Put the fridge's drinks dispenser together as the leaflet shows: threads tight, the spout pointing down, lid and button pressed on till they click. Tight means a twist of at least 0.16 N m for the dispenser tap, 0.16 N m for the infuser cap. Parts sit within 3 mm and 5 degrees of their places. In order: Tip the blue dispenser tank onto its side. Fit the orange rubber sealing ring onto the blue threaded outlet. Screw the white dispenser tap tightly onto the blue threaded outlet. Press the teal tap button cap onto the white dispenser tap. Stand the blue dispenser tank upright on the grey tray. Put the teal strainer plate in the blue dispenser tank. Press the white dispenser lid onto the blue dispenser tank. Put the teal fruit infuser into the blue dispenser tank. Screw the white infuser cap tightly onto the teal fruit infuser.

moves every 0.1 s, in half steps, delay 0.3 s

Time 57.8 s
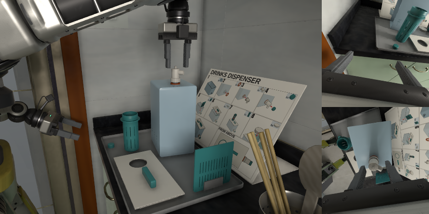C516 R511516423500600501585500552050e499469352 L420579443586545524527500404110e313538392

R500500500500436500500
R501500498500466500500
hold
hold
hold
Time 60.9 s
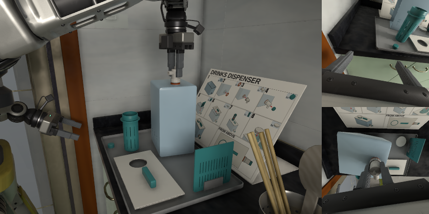C516 R510523422500600500543500410025e498466351 L420579443586545524527500404110e313538393

R503512499498614499500
R503512499500614500500
R503512497498614499500
R503512497498608499500
R503510497498590499500
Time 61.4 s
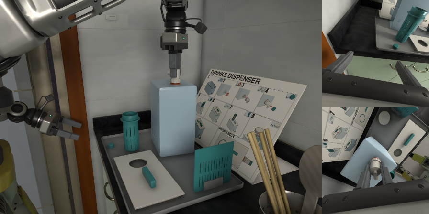C516 R510523422500600500441500419025e495462351 L420579443586545524527500404110e313538392

R503510497498566499500
R503508499498536499500
hold
R501508496
hold
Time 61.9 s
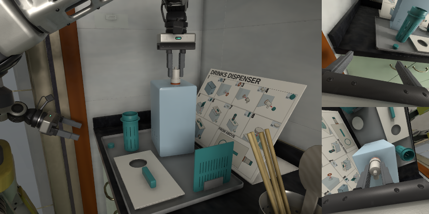C516 R510523422500600500401500486025e494459352 L420579443586545524527500404110e313538392

hold
R501506498
R501504498498500499540
R501502496498500499540
R501502496498500499540
R500500500500500500512
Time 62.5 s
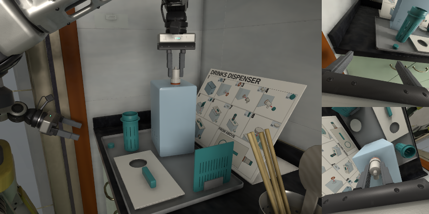C516 R510523422500600500401500488025e494459352 L420579443586545524527500404110e313538392

R499500502500496500500
R500500500500476500500
R502502501500450500500e501502498
R500502500500424500500
R500500500500406500500
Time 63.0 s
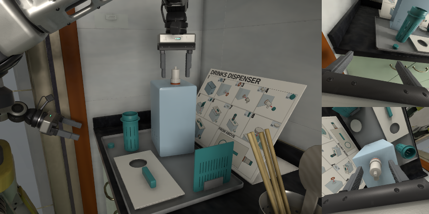C516 R510523422500600500401500484066e494459352 L420579443586545524527500404110e313538392

R500502500500398500500
R500502500500398500500
R500500500500398500500
R500500500500398500500
R500500500500398500500
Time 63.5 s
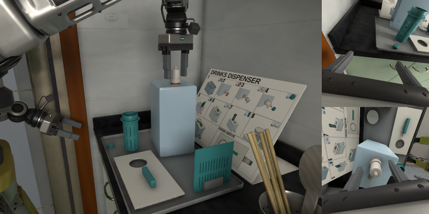C516 R510524422500600500443500418066e496463351 L420579443586545524527500404110e313538392

R500502500500396500500
R500500500500398500500e504508501
R500500500500398500500
R500500500500398500500
R500502500500398500500
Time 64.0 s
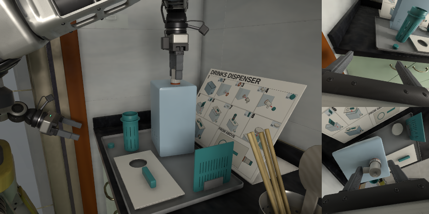C516 R510524422500600500536500407066e498467351 L420579443586545524527500404110e313538392

R500500500500398500500
R500500500500400500500
R500500500498418499500
R500500500498442499460
R500500500500470500460
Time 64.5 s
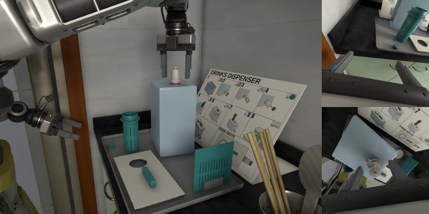C516 R510524422500600500597500477066e499471350 L420579443586545524527500404110e313538392

R500500500500490500460
hold
hold
R500500500500502500460
R500500500500502500474
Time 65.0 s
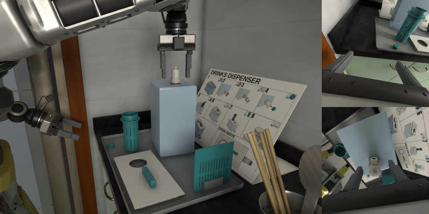C516 R510524422501600500599499514065e500472351 L420579443586545524527500404110e313538392

hold
R500502500500504500500
R500504500500524500500e498494499
R500506500500552500500
R500506500500578500500
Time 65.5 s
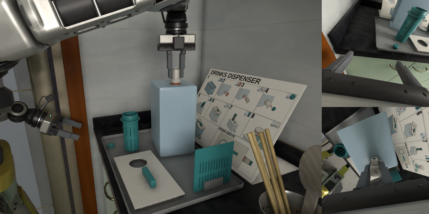C516 R510524422501600499599499513025e500472351 L420579443586545524527500404110e313538392

R500506500500596500500
R500506500500602500500e494486498
R500508500500604500500
R502508501500604500500
R503508499501604498500
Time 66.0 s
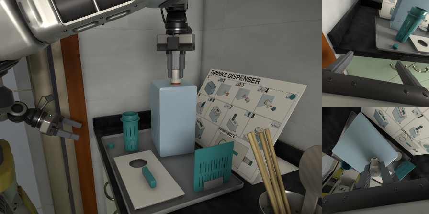C516 R510524422500600499587500451025e499469351 L420579443586545524527500404110e313538392

R503510499501606498500
R503514499500606500500
R503518499500604500500e493486502
R503522499500604500500
R503522499498604499500
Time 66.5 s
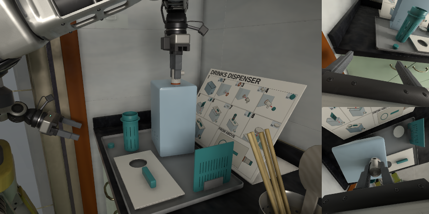C516 R510524422500600500508500400025e497466351 L420579443586545524527500404110e313538393

R501522498498604499500
R501522496498606499500
R501522496498600499500
R501522496498574499500
R501522496499544502500
